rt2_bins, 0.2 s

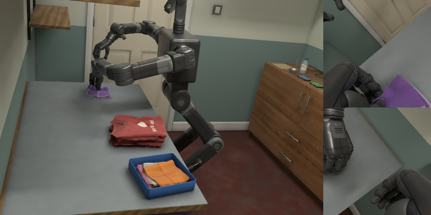R 394 -300 143, 4 3 -100, 88 47 5, 20, tips 15 29 124, 21 64 125, 4 64 125, -12 65 122, -27 66 110. L 418 -129 17, 0 -7 -100, 2 100 -7, 0, tips 16 -43 122, 21 -58 125, 4 -58 124, -13 -55 121, -27 -56 110. Base. Camera 593 1815 784, -26 -88 -40, -96 23 13

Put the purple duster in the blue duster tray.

0 128 128 128 128 128 128 202 128 128 128 128 128 128 128 128 128 128 128 128 128 128 128 128 128 128 128 128 128 255 128 128 128 128 128 128 128 128 128 128 128 128 128 128 128 128 128 128
